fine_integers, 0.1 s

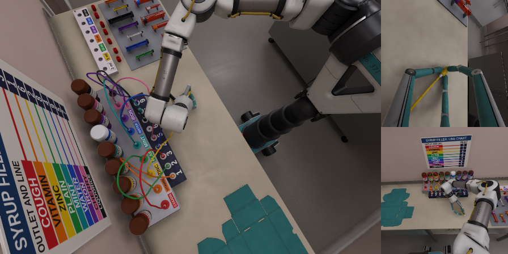R 409 -327 15, -49 -51 -71, -87 35 34, 16, tips 0 -13 199, 12 7 200, -12 10 200. Base. Camera 624 -16 784, -18 -20 -96, -88 48 7
40943,-32677,1484,14486,-18653,1476,1565,0,-1251,19902,1242,718,19969,-1249,971,19951,0,0,0

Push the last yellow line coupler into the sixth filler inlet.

40768,-32757,1091,14513,-18631,1404,1562,0,-1646,19936,742,418,19969,-1502,882,19994,-9,1,-2
